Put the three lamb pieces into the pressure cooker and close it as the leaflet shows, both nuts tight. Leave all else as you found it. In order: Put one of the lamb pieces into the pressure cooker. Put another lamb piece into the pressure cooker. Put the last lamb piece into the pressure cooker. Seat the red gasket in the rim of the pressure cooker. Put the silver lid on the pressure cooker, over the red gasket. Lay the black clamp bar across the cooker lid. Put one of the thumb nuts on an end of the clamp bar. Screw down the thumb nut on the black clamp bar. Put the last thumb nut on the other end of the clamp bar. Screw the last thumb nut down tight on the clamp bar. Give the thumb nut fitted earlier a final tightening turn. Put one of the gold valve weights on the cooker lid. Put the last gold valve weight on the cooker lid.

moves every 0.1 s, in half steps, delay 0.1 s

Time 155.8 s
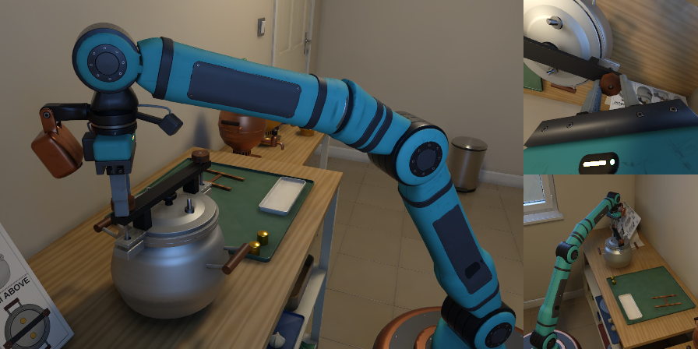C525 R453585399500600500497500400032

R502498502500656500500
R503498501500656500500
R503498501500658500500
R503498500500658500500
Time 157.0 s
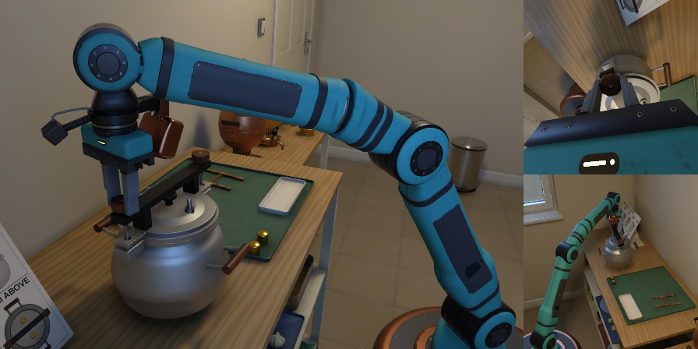C525 R453585399500600500424500564032

hold
hold
R503496500500486500515
R503496500500464500500
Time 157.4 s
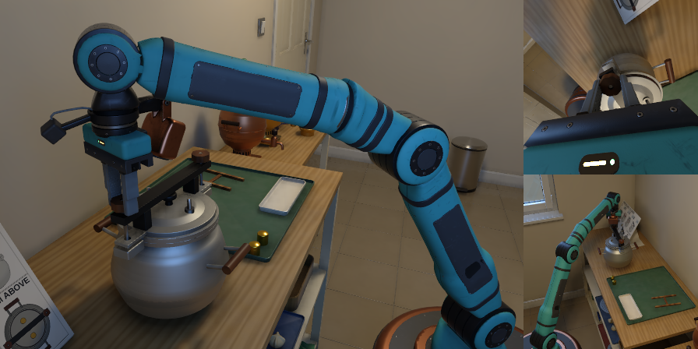C525 R453585399500600500424500565036

R503496500500424500500
R504498502501388502500
R504498502501362502500
R503496503501350502500
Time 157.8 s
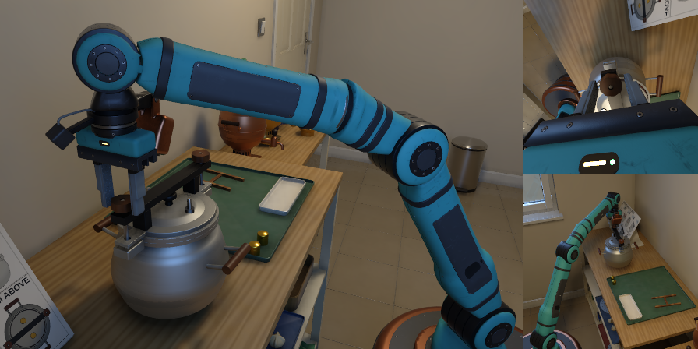C525 R453585399500600500403500522047

R502496502500346500500
R502496502500344500500
R502498500500344500500
R504496502500342500500
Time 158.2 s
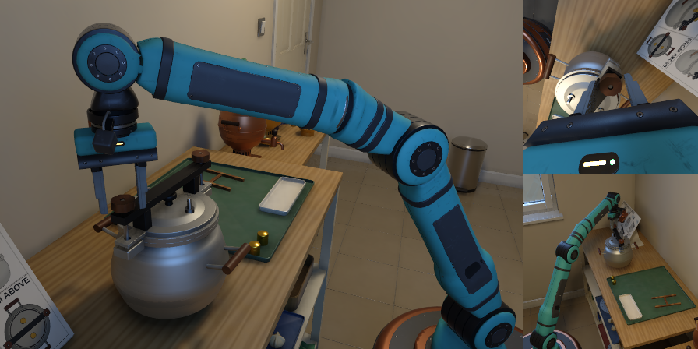C525 R453585399500600500417500444047

R504496501500342500500
R504496501500342500500
R503498501500344500500
R503498501498344501500
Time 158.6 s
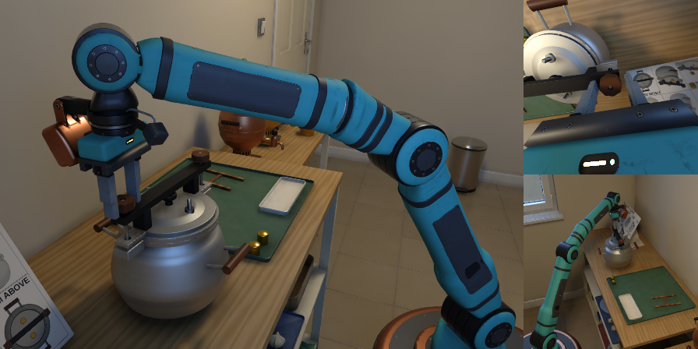C525 R453585399500600500486500401047

R502496502498344500500
R502496502500342500500
R503496503500342500500
R504498502500342500500
